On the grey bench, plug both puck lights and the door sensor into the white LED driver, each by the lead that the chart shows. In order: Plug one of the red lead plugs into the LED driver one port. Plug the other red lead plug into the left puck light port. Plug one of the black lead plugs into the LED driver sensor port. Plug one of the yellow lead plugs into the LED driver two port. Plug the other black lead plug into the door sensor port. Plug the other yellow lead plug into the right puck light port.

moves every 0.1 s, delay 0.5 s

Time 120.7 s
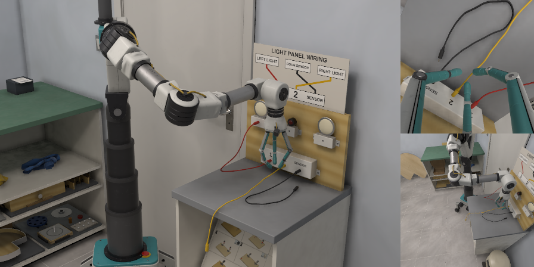C521 R571710720505600507417500556026t500481700i517510699m483510700e485637673

R517511465497503502500t500505499i494497498m506496498
R517514464496503502500t500500501i500500501m499501501
R515519467496503502500t500498501m497502501
R512524473496503502500i504502502
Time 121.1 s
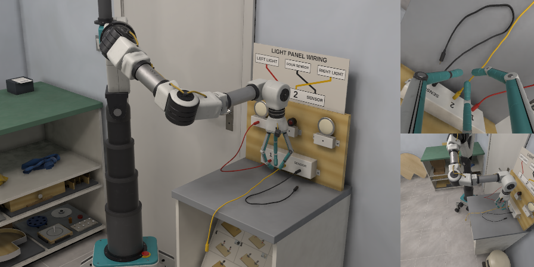C521 R572710717504600506418500557018t500485699i513508698m487508699e485637673

R508527481
R506526487
R503524492498501500500
R501521494
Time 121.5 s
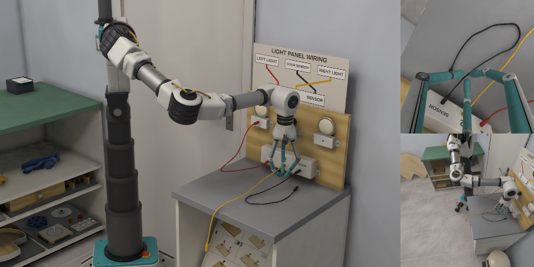C521 R577715706502600503419500559014t500486699i511507698m488507699e487637675

R500517497
R500513499t500502500i499499500m502499500
R499508501t500503499i495497499m504498499
R499505501t500501500i499499500m501499500
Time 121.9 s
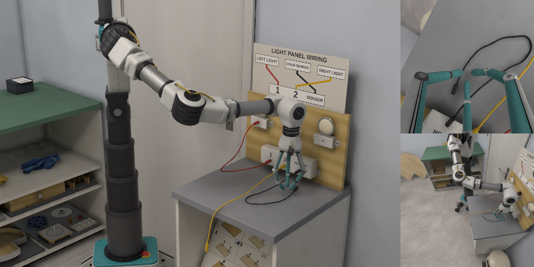C521 R580723699500600501421500561020t500484699i514508699m486508699e490639679

Rt500503499i496498499m503498499
Rt500499501i502501501m499500501
hold
Rt500503501i497499501m502499501
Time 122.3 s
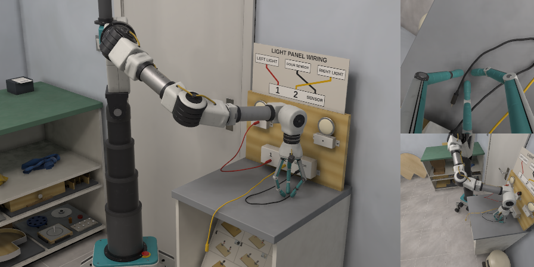C521 R581729697500600499421500561018t500485699i513508699m487508699e491641682

Rm503498501
Rt500505500i496498500
Rt500506500i495497500m504497500
Rt500505500m504497500
Rt500505500i496497500m504497500
